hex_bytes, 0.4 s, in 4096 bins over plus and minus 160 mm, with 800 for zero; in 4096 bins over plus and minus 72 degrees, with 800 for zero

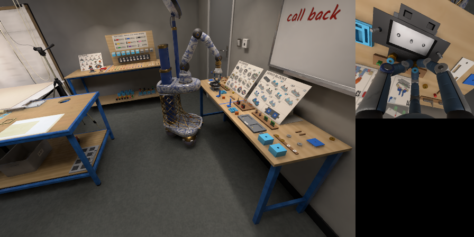R 405 589 1689, 1 100 0, -1 0 100, 11, tips 0 -12 146, 12 6 146, -13 8 146. Base. Camera 1392, -5 53 85, 100 9 0

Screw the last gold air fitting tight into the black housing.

8058187F8806803D6BFFF8008008008008008008037F27FF800800800
